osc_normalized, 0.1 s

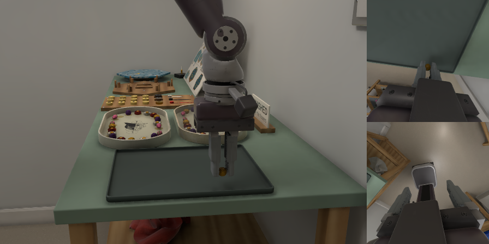R 334 -106 234, 0 0 -100, 0 -100 0, 94. L 499 370 43, 1 0 -100, 85 53 1, 15. Base. Camera 708 -193 304, -43 86 -28, 89 45 -1

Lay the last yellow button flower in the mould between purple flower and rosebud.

[0.000, 0.000, 0.000, 0.000, 0.000, 0.000, -1.00, -0.088, 0.061, 0.017, 0.000, -0.002, -0.047, 0.71, 0.000, 0.000, 0.000]
